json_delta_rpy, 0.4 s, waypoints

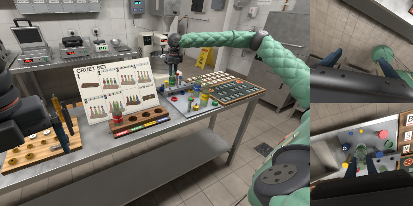R 840 -150 989, 0 0 -100, -21 -98 0, 26. L 440 647 1144, 0 0 -100, 0 -100 0, 110. Base. Camera 142 589 1402, 65 -54 -54, -64 -77 0

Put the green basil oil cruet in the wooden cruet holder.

{"right": {"position": {"x": -7.4, "y": 21.9, "z": 105.3}, "grip": 0.00}, "left": {"position": {"x": -0.4, "y": 0.0, "z": 0.1}, "rotation": {"roll": 0.1, "pitch": 0.0, "yaw": 0.0}}, "base": {"forward": 0.0, "left": 0.2, "turn_left": 0.0}}
